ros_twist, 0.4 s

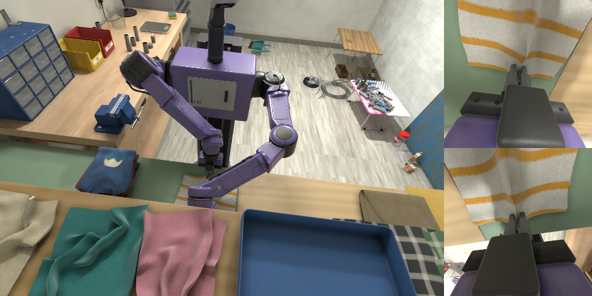R 357 34 843, 10 0 -99, 0 -100 0, 10. L 554 33 841, -10 0 -99, 0 100 0, 10. Base. Camera 912 101 1686, -65 -3 -76, -12 99 6

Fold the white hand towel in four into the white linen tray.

right_twist: {linear: {x: -0.003, y: -0.002, z: 0.056}, angular: {x: 0.00, y: 0.00, z: 0.02}}
right_gripper: {position: 0.007}
left_twist: {linear: {x: -0.002, y: 0.002, z: 0.057}, angular: {x: 0.00, y: 0.00, z: 0.01}}
left_gripper: {position: 0.007}
cmd_vel: {linear: {x: 0.000, y: 0.000}, angular: {z: 0.000}}
